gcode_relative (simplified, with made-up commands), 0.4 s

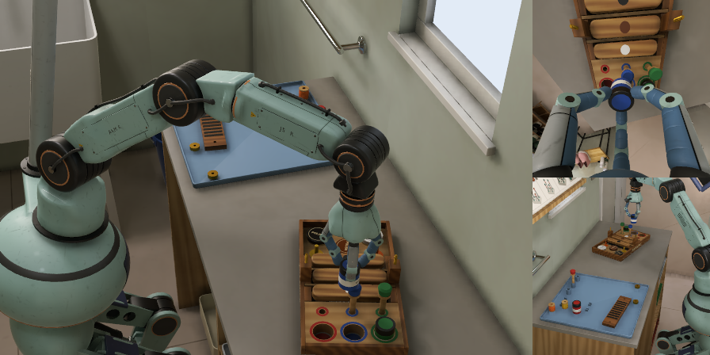R 406 -459 171, 0 0 -100, 61 -79 0, 32, tips 0 -24 146, 21 12 146, -21 13 146. Base. Camera -55 -1416 1189, 24 75 -61, 95 -30 0

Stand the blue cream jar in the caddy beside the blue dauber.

G91 G1 X-1.0 Y-36.4 Z-59.6 A-0.2 B-0.2 C-0.6 S18.0
